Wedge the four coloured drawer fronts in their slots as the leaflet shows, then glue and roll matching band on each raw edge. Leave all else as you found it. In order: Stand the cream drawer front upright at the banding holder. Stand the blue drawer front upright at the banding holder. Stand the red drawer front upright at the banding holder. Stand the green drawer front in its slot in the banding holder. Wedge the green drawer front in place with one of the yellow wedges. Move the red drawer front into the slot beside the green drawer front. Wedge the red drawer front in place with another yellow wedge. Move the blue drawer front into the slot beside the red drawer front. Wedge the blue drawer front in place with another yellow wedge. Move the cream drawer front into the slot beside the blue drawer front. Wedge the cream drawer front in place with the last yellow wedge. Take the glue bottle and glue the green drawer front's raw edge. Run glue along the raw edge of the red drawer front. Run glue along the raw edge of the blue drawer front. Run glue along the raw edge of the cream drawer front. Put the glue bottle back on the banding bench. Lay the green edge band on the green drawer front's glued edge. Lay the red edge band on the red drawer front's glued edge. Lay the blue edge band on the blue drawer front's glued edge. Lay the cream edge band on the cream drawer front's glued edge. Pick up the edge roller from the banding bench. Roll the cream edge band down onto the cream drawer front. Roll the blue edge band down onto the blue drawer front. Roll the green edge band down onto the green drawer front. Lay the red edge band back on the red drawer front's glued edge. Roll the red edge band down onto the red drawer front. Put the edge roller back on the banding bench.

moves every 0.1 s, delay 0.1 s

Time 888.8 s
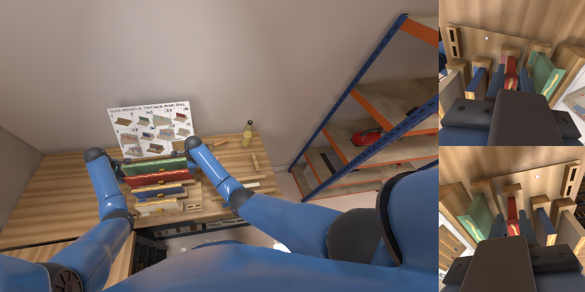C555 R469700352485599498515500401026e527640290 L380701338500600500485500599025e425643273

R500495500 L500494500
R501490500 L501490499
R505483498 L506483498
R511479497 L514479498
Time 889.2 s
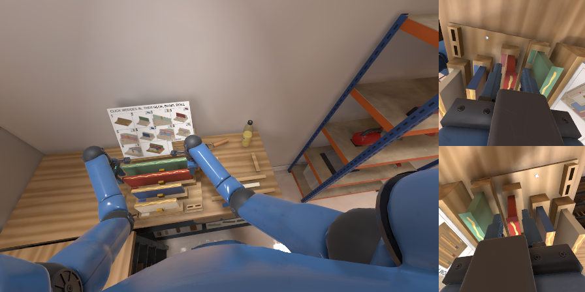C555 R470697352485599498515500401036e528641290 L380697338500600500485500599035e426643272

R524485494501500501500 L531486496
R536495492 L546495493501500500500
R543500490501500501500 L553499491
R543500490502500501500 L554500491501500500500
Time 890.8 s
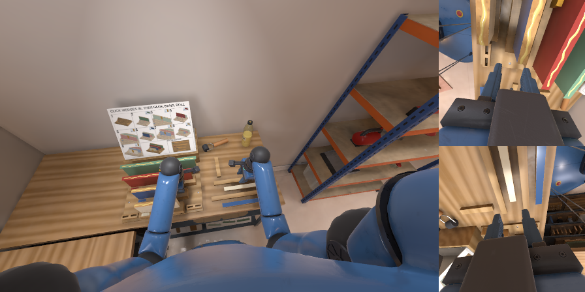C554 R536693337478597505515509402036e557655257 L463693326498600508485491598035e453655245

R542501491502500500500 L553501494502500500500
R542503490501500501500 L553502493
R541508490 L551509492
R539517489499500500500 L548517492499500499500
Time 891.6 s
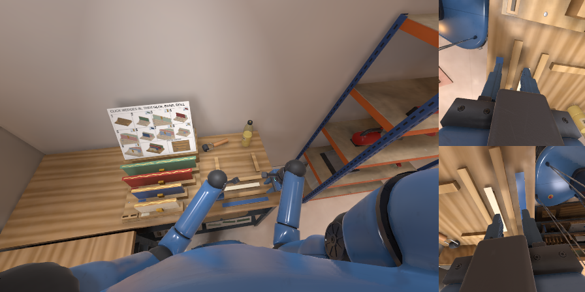C554 R569706328476597503515507401036e557655251 L505706318497600507485493599035e460654249

R511539493496500498500 L511540493496500499500
R508527495497500499500 L507528495497500499500
R504514497 L504514497498500499500
L501504499
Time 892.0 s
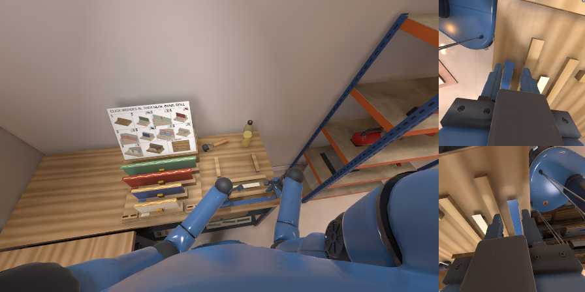C555 R575723325477597497515500401036e558655253 L510724315499600501484499599035e463653252

hold
hold
hold
hold
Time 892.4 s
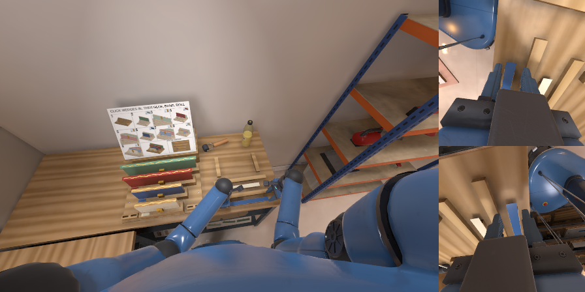C555 R575724325478597497515500401036e558655253 L511725315499600500484500599035e464653252

hold
R500500501
hold
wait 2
R500512499 L500512499
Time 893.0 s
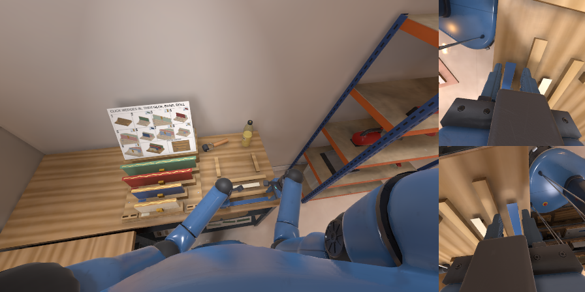C555 R575724325478597497515500401036e559655253 L511725315499600500484500599035e464653252

R501524498 L499524499500501499500
R501525499 L499525499
R500520500500500500497 L500519500501500500497
R500512500500500500496 L501511500501500500496
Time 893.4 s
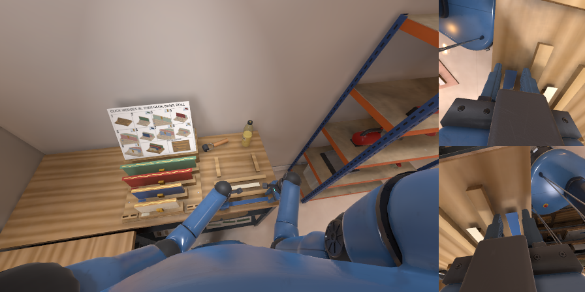C555 R575733324477597497515500401036e559655255 L510734315500600500485500599035e465652253

R500504500 L500505500
hold
R500500500500500500497 L500500500500500500497
R500500500
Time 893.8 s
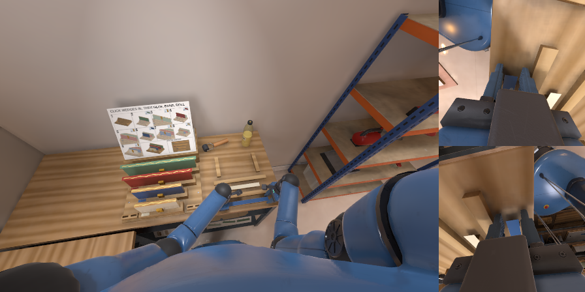C555 R575735324477597497515500401032e559655256 L510736315500600500485500599031e465652254

R500500500500500500497 L500500500500500500497
hold
R500499500500500500497 L500499500500500500497
hold
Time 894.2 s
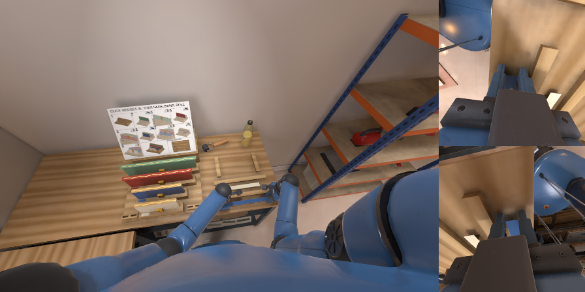C555 R575735324477597497515500401023e559655256 L511736315500600500485500599023e465652254

R500500500500500500497 L500500500500500500497
R500500500
hold
hold
hold
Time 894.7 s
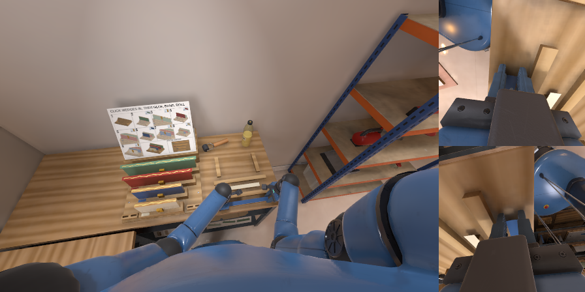C555 R575735324477597497515500401023e559655256 L511736315500600500485500599022e465652254

R500486500 L500486500
R499472500 L500471500
R497460501502501500500 L497460501502500500500
R494452502503501500500 L495453503503500500500
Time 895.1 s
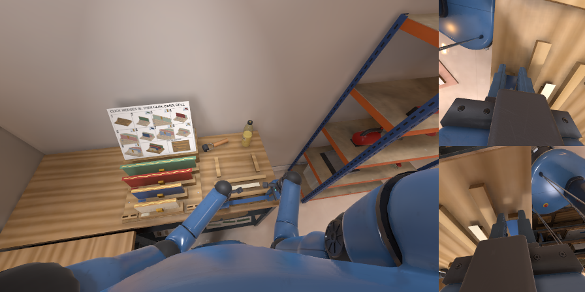C555 R575724325478597498514501401023e558655252 L510725315500600502485498599022e463653251

R493449503504500501500 L493450504504500501500
R491450504505500501500 L491450505505500501500
R485452506505500501500 L486452505505500501500
R477457506504500501500 L478457506504500502500
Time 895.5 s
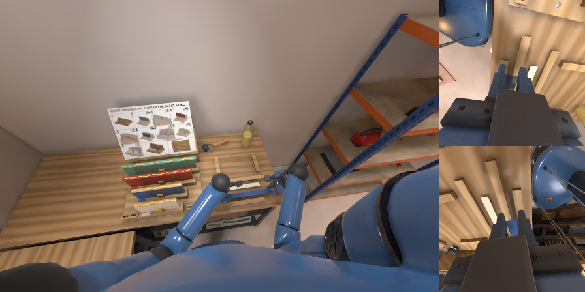C554 R570702327477597505514509401023e557655249 L506703317500600509485491598022e460654248

R465469506503500501500 L466469507503500501500
R455482506 L455481507502499501500
R450491506501499501500 L450492506
R448497506 L448498506
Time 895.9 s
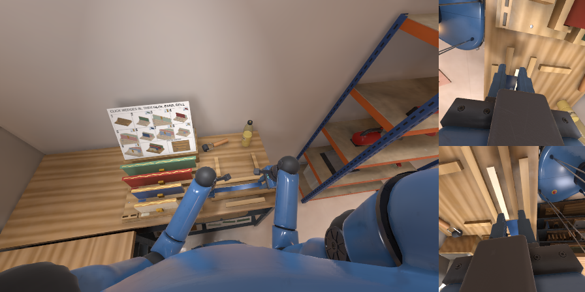C554 R555693329477597508515512402023e557655248 L491694320498599512485488598022e456654244

R448499506 L448500505
R449499506 L449499506
R450500506 L449500506
R449500506 L448500506
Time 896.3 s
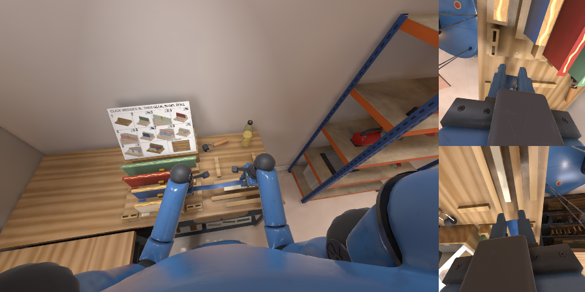C554 R533692332477597509515512402023e558655249 L468693322499599512485488598022e452655240

R448500506 L448500505
R448500505 L448500504
R448500504499500500500 L448501504499500501500
R448500503498500500500 L448501503498500501500
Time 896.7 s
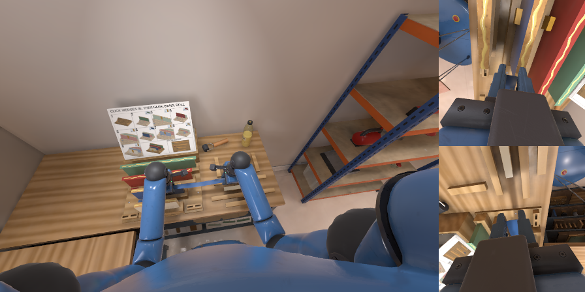C555 R510692334477597508515512402023e556655257 L445693324498599512485488598022e451655239

R449500501498500501500 L447501501498500500500
R449501499497500501500 L448502499497500500500
R449501498497500500500 L448502497496500500500
R449501497496500500500 L448502496496500500500
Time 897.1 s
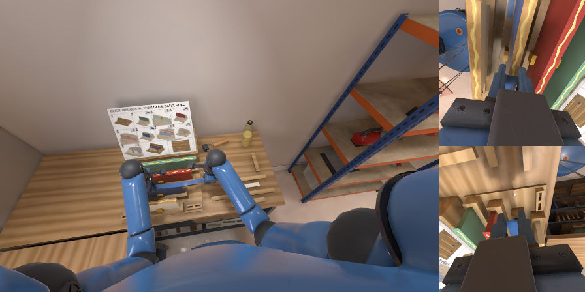C555 R484693334477597504515507401023e544652269 L420694324499600507485493599022e447654247

R449501495496500500500 L447502496496500500500
R451501495496500500500 L449502495495500500500
R461501496497500500500 L459501496496500500500
R472500498498500500500 L471501497497500500500
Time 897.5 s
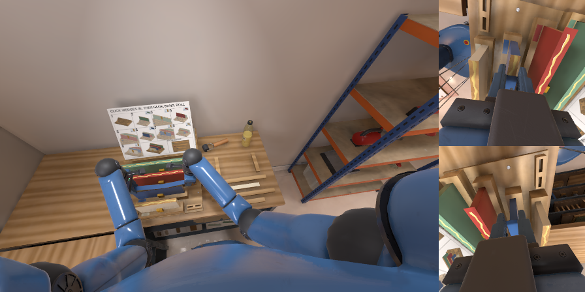C555 R463694332478598498515501401023e532647277 L399694322500600501485499599022e440652254

R486499498 L485500498
R497499499499500501500
hold
hold
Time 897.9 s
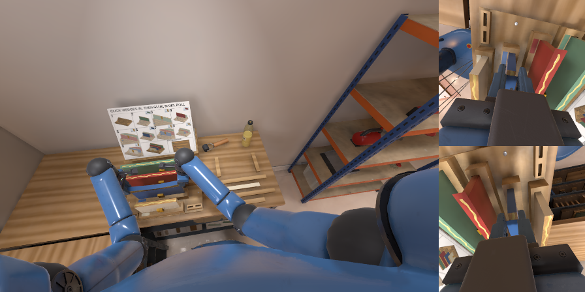C555 R459694332478597496515500401023e530646279 L395694322500600500485500599022e438652256

hold
hold
L499501500
hold
